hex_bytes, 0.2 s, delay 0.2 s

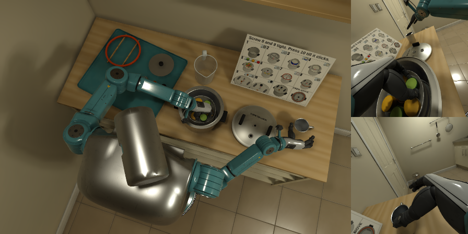R 529 1239 312, 55 45 71, 79 0 -61, 92, tips 15 -7 124, 21 101 125, 4 100 125. L 78 1276 398, 5 98 -20, -97 0 -25, 20, tips 15 -23 124, 15 -70 125, 7 -45 63. Base. Camera 1395, -5 95 30, 100 5 0

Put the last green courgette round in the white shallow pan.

8008008008008008000848008008008008008008008008007FF80180F800800800F31800800800800800800800800800800800800
